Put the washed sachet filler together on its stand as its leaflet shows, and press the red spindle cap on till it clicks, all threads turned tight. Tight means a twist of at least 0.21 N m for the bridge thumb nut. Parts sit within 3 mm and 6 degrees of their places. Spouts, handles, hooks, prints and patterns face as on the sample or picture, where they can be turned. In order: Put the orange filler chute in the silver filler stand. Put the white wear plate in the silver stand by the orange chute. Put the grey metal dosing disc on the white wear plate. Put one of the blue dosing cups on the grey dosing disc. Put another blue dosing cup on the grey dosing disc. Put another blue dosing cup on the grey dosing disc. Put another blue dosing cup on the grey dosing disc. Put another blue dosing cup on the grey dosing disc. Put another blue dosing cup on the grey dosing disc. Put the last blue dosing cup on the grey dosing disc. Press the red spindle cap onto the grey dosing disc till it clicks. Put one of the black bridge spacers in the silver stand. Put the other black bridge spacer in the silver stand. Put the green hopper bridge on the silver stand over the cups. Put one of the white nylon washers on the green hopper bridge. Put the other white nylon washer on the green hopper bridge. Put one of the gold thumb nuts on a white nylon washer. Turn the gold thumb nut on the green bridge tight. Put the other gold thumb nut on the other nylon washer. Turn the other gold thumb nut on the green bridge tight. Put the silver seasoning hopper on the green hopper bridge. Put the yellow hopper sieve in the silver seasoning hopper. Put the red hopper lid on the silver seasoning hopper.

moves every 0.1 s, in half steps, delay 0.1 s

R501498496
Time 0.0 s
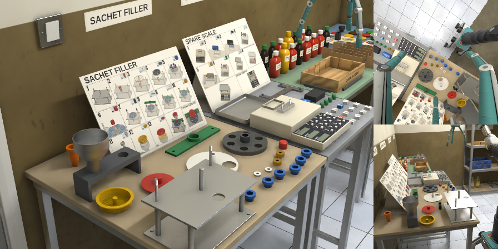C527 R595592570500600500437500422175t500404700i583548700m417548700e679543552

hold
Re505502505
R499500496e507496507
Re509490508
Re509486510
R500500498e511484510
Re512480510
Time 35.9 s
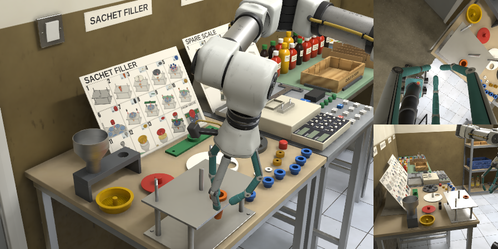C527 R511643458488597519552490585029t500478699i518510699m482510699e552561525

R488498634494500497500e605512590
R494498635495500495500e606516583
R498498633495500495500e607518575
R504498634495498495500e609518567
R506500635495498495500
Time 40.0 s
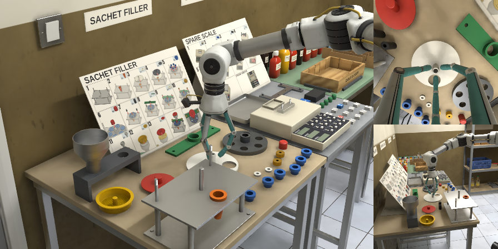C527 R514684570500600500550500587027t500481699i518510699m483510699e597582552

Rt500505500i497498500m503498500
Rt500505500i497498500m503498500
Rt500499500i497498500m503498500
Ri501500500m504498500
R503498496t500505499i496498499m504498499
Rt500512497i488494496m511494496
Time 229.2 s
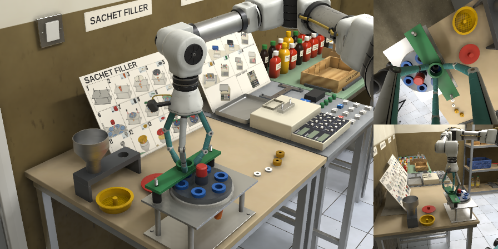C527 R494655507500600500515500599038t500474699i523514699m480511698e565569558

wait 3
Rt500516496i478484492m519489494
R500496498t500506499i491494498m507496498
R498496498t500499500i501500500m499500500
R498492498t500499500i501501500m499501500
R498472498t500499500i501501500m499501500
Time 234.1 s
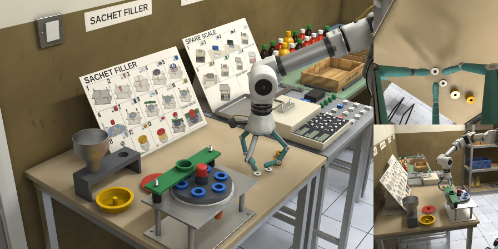C527 R547695557501600500548500588033t500477667i520512667m480512667e626581556

hold
R501498496
hold
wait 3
R499496496
hold
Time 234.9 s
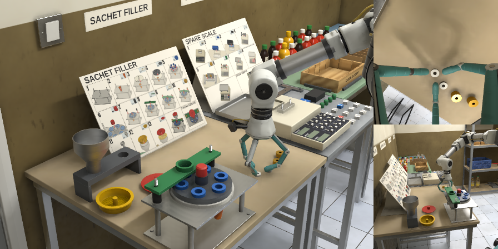C527 R547696557500600500548500588034t500476667i521511668m479511668e625581557

hold
hold
hold
R501508496t500505500i495498500m505498500
R501518496
R501518496t500505500i495498500m505498500e487494506
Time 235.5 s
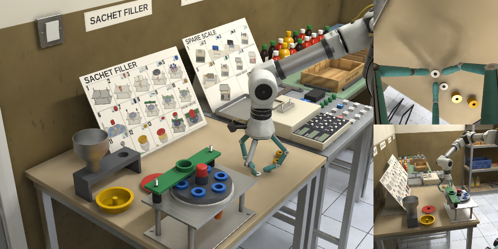C527 R547697556500600500548500588029t500479667i518510668m482510668e624580557

R501510496t500505500i496497500m504497500e489492504
Rt500505500i496497500m504497500
Rt500505500i496497500m504497500
Rt500501500i499500500m501500500
Rt500502498i497498498m503498498
Rt500503497i495497496m505497496
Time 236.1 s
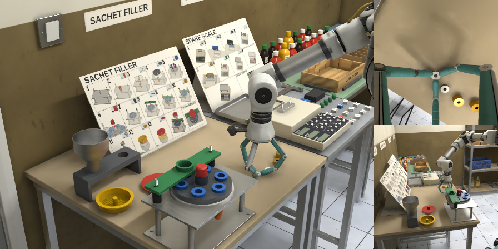C527 R547699556500600500548500587017t500486668i513507668m487507668e622579558

Ri495497497m505497497
hold
Rt500503499i495497498
R500494498
R500486498
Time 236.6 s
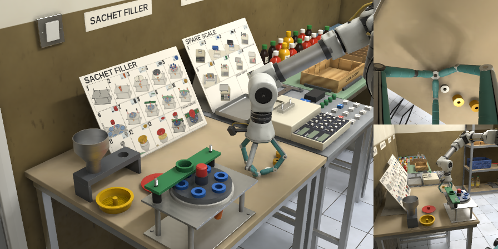C527 R547699556500600500548500587015t500486666i512507667m488507667e622579558

R500478498
R501472496
R503462496
R502446498
R493426491
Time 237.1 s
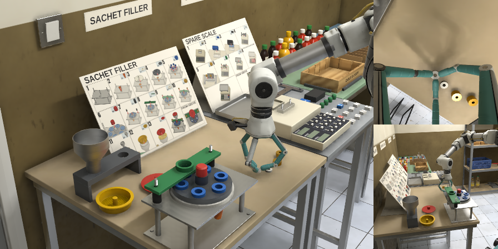C527 R547694556500600500548500587014t500486666i512507667m488507667e624579557

R481408479
R462402459e498502502
R443406442
R429414427
R422418420
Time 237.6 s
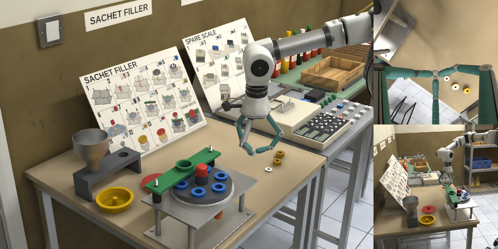C527 R540676549500600500548500587014t500486666i512507667m488507667e626579557

R420420418
R420420418
R418426417
R415432415
R412442410
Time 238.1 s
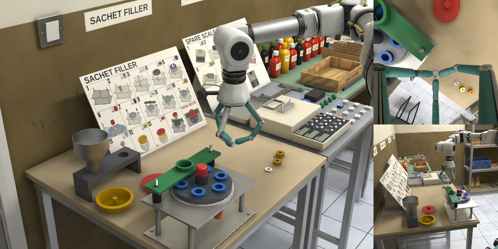C527 R523660533500600500548500587014t500486666i512507667m488507667e607576561

R410454406e378474500
R409466404t500504498m504496498e373472493
R407476403498500502500e373472485
R405482403e372476477
R405484403e370478466
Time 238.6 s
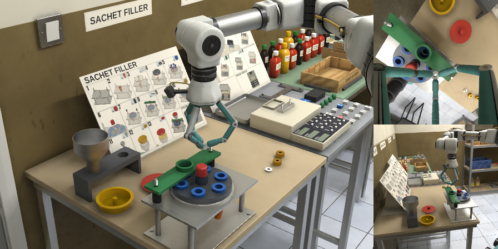C527 R503652513501600500548500587014t500486666i512507667m488506667e579571561

R405484403
R407484401
R412490408
R422498418
R441514438
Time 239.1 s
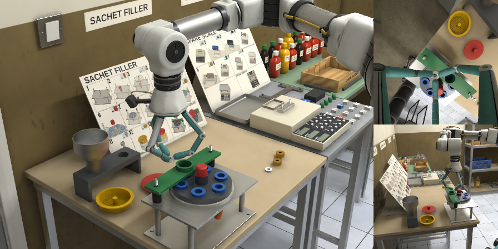C527 R482649494501600500549500587014t500486666i512507667m488506667e551566552

R466534460
R487540482
hold
R502510498
Ri497497498
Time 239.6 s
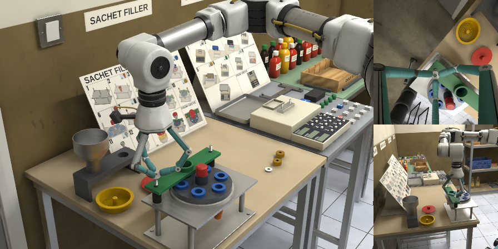C527 R476655487500600499549500587014t500486666i512507667m488506667e540569546

hold
hold
hold
hold
R502498498
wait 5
R503502496498500502500
R503508496497500504500
